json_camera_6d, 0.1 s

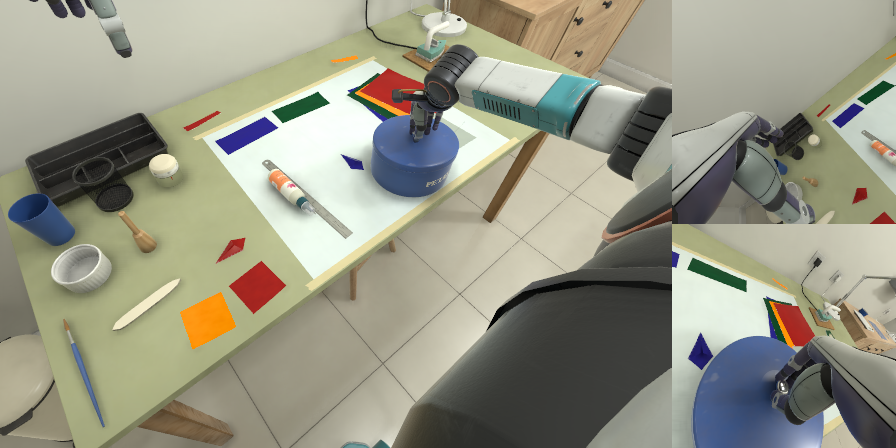R 184 -209 796, 0 63 77, 4 -77 63, 12, tips 15 34 121, 21 61 123, 3 61 122, -12 57 120, -28 58 107. L -247 -214 363, 0 59 81, 63 63 -46, 93, tips 15 10 122, 21 -103 119, 4 -105 123, -13 -106 119, -28 -102 98. Camera 639, 0 -58 -81
{"right": {"position": [0.184, -0.209, 0.796], "rotation": [-0.999, -0.031, 0.022, 0.038, -0.773, 0.633], "gripper": 0.012, "thumb": [0.015, 0.034, 0.121], "index": [0.021, 0.061, 0.123], "middle": [0.003, 0.061, 0.122], "ring": [-0.012, 0.057, 0.120], "little": [-0.028, 0.058, 0.107]}, "left": {"position": [-0.247, -0.214, 0.363], "rotation": [0.778, -0.510, 0.367, 0.628, 0.631, -0.455], "gripper": 0.093, "thumb": [0.015, 0.010, 0.122], "index": [0.021, -0.103, 0.119], "middle": [0.004, -0.105, 0.123], "ring": [-0.013, -0.106, 0.119], "little": [-0.028, -0.102, 0.098]}}

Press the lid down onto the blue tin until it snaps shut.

{"right": {"position": [0.184, -0.203, 0.801], "rotation": [-0.999, -0.032, 0.021, 0.038, -0.803, 0.595], "gripper": 0.000, "thumb": [0.017, 0.051, 0.114], "index": [0.020, 0.051, 0.120], "middle": [0.004, 0.055, 0.120], "ring": [-0.012, 0.057, 0.120], "little": [-0.028, 0.058, 0.107]}, "left": {"position": [-0.246, -0.214, 0.363], "rotation": [0.778, -0.510, 0.367, 0.628, 0.631, -0.455], "gripper": 0.093, "thumb": [0.015, 0.010, 0.122], "index": [0.021, -0.103, 0.119], "middle": [0.004, -0.105, 0.123], "ring": [-0.013, -0.106, 0.119], "little": [-0.028, -0.102, 0.098]}}
